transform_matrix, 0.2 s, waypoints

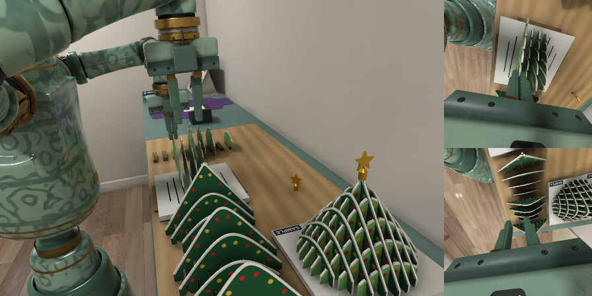R 404 -361 338, -1 1 -100, 100 3 -1, 24. L 391 -23 193, 0 -2 -100, 100 1 0, 2. Base. Camera 347 -852 472, 20 90 -38, 97 -25 -8
right matrix: -0.033 0.999 -0.006 0.404 0.999 0.033 0.007 -0.361 0.007 -0.006 -1.000 0.338; gripper: 0.024
left matrix: -0.007 1.000 0.005 0.391 1.000 0.008 -0.018 -0.023 -0.018 0.005 -1.000 0.193; gripper: 0.002
base: 0.000 0.000 0.000

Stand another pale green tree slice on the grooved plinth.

right matrix: -0.033 0.999 -0.006 0.404 0.999 0.033 0.008 -0.360 0.008 -0.006 -1.000 0.338
left matrix: -0.006 1.000 0.010 0.395 1.000 0.006 -0.026 -0.045 -0.026 0.010 -1.000 0.175; gripper: 0.000
